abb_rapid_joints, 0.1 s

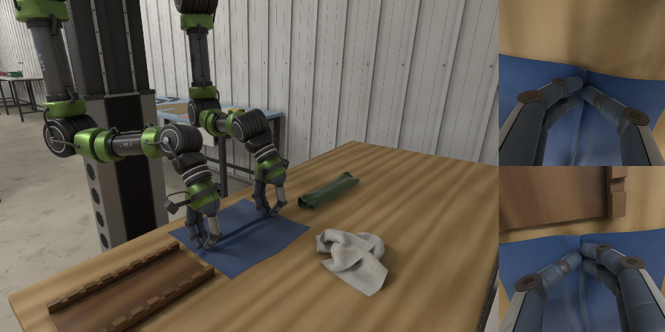R joints -19 -5 104 -15 -63 -156, 480 -110 878, -2 0 -100, -100 5 2, 0, tips 0 -9 145, 12 7 147, -12 7 147. L joints -19 -3 102 -14 -63 -157, 491 104 878, -1 0 -100, 100 2 -2, 0, tips 0 9 145, 12 -8 147, -12 -7 147. Torso joints 718. Base. Camera 974 -480 1279, -65 68 -34, 73 69 -1
T_ROB_R: MoveAbsJ [-19.0,-4.5,104.0,-15.3,-63.4,-155.7], vmax, fine, tool0;
T_ROB_R: g_MoveTo 0.0;
T_ROB_R: Set_thumb [0.0,-9.1,145.3];
T_ROB_R: Set_index [11.5,7.1,146.8];
T_ROB_R: Set_middle [-11.5,6.5,146.8];
T_ROB_L: MoveAbsJ [-18.9,-3.0,102.4,-14.1,-62.7,-157.4], vmax, fine, tool0;
T_ROB_L: g_MoveTo 0.0;
T_ROB_L: Set_thumb [0.0,9.4,145.4];
T_ROB_L: Set_index [11.5,-7.8,146.8];
T_ROB_L: Set_middle [-11.5,-6.5,147.0];
Set_torso [718.0];
Set_base [0.0,0.0,0.0];

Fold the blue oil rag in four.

T_ROB_R: MoveAbsJ [-18.9,-4.4,103.4,-15.1,-63.4,-155.8], vmax, fine, tool0;
T_ROB_R: Set_thumb [0.0,-5.4,145.4];
T_ROB_R: Set_index [11.5,1.7,146.8];
T_ROB_R: Set_middle [-11.5,0.7,146.9];
T_ROB_L: MoveAbsJ [-18.9,-2.9,101.8,-14.0,-62.6,-157.5], vmax, fine, tool0;
T_ROB_L: Set_thumb [0.0,10.6,145.3];
T_ROB_L: Set_index [11.5,-2.3,146.8];
T_ROB_L: Set_middle [-11.5,-0.5,147.0];
Set_base [0.0,-0.1,0.0];
